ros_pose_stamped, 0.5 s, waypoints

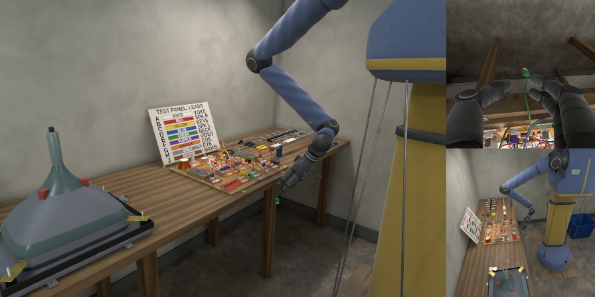R 6 -529 695, 17 -47 -87, 98 12 13, 35, tips 0 -30 176, 15 28 178, -15 28 178. Base. Camera 953 210 1232, -59 -75 -29, -79 61 0
pose: {position: {x: 0.0059, y: -0.5292, z: 0.6951}, orientation: {x: 0.652, y: 0.713, z: -0.119, w: 0.228}}
gripper: {position: 0.0350}
thumb: {thumb_x: 0.0000, thumb_y: -0.0296, thumb_z: 0.1762}
index: {index_x: 0.0152, index_y: 0.0280, index_z: 0.1780}
middle: {middle_x: -0.0152, middle_y: 0.0277, middle_z: 0.1783}
base: {forward: 0.0000, left: 0.0000, turn_left: 0.000}

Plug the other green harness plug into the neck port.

pose: {position: {x: 0.0052, y: -0.5401, z: 0.6910}, orientation: {x: 0.526, y: 0.792, z: 0.041, w: 0.307}}
gripper: {position: 0.0347}
thumb: {thumb_x: 0.0000, thumb_y: -0.0297, thumb_z: 0.1761}
index: {index_x: 0.0152, index_y: 0.0281, index_z: 0.1779}
middle: {middle_x: -0.0152, middle_y: 0.0278, middle_z: 0.1782}
base: {forward: -0.0002, left: -0.0001, turn_left: 0.000}
